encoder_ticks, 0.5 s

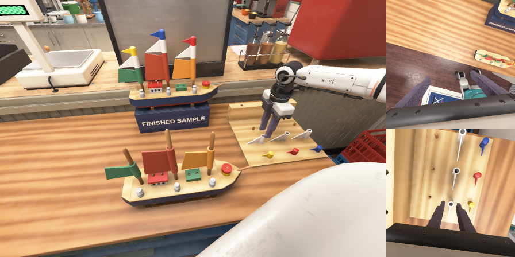R joints 98 86 -111 90 -91 78 -62, 378 -556 71, -1 -3 -100, -92 40 0, 36. L joints 151 31 -122 64 134 -116 29, 433 270 516, 0 0 -100, 0 -100 0, 128. Torso joints 364. Base. Head -32 44. Camera 139 -44 547, 61 -38 -69, -53 -85 0
3169,3031,780,3077,1012,2935,1338,36,3763,2396,656,2776,3572,734,2374,128,364,0,0,2048,1681,2549

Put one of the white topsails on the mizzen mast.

3112,3010,756,3055,1017,2854,1338,36,3763,2396,656,2776,3572,734,2374,128,364,0,0,2048,1683,2548
